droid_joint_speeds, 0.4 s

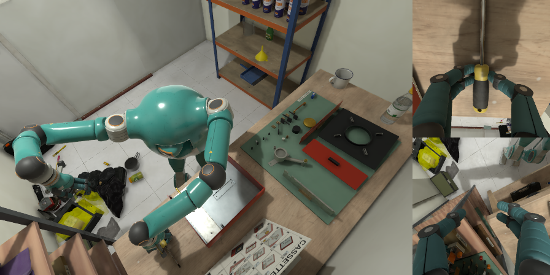R joints 117 108 -62 117 -61 109 123, 356 -367 216, 0 -1 -100, -18 98 -1, 55, tips 0 -37 145, 12 36 146, -12 36 146. L joints 123 21 -90 63 -74 82 11, 540 -81 20, -1 0 -100, 58 -82 -1, 19, tips 0 18 145, 12 -18 146, -12 -18 146. Torso joints 411. Base. Camera 682 220 972, -55 -7 -83, 8 99 -13

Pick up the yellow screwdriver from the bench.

[0.08, -0.16, 0.14, 0.09, 0.04, -0.11, -0.13, 0.56, 0.000, 0.000, 0.000, 0.000, 0.000, 0.000, 0.000, 0.000, 0.000, 0.04, 0.01, 0.02, -0.01, 0.02, 0.04, -0.01, 0.97, 0.000, 0.000, 0.000, 0.000, 0.000, 0.000, 0.000, 0.000, 0.000, 0.000, 0.000, 0.000, 0.000]
